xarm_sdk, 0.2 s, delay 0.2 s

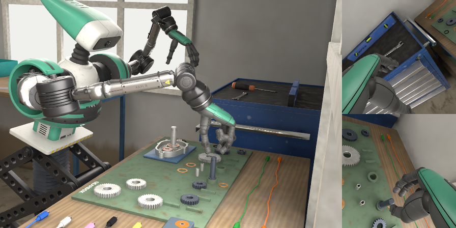R 704 -224 106, 0 1 -100, 70 71 0, 24, tips 15 28 124, 24 66 126, 6 66 125, -10 40 66, -21 39 60. L 379 330 266, 0 0 -100, -100 0 0, 96, tips 15 12 123, 21 -106 124, 4 -106 125, -13 -107 122, -28 -104 102. Base. Camera 963 -1169 422, -37 90 -23, 92 39 5
right.set_servo_cartesian([703.8, -223.8, 106.1, 179.9, -0.4, 135.3])
right.set_gripper_position(209)
right.move_thumb(15.1, 27.7, 124.4)
right.move_index(24.3, 66.2, 125.6)
right.move_middle(6.5, 66.3, 125.5)
right.move_ring(-10.1, 40.1, 65.6)
right.move_little(-21.2, 38.6, 59.8)
left.set_servo_cartesian([379.4, 329.7, 265.7, 180.0, 0.0, -90.0])
left.set_gripper_position(850)
left.move_thumb(15.0, 12.0, 123.1)
left.move_index(21.1, -105.7, 124.2)
left.move_middle(4.0, -106.2, 125.3)
left.move_ring(-12.5, -106.9, 121.5)
left.move_little(-28.1, -104.4, 102.2)
base.move(0.0, 0.0, 0.0)

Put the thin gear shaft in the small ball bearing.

right.set_servo_cartesian([702.3, -225.2, 86.3, 179.9, -0.3, 135.3])
right.set_gripper_position(212)
right.move_thumb(15.2, 28.1, 124.4)
right.move_index(24.3, 66.3, 125.6)
right.move_middle(6.5, 66.4, 125.4)
right.move_ring(-10.1, 40.2, 65.8)
right.move_little(-20.9, 39.3, 58.9)
left.set_servo_cartesian([379.3, 329.7, 265.6, 180.0, 0.0, -90.0])
base.move(0.0, 0.1, 0.0)
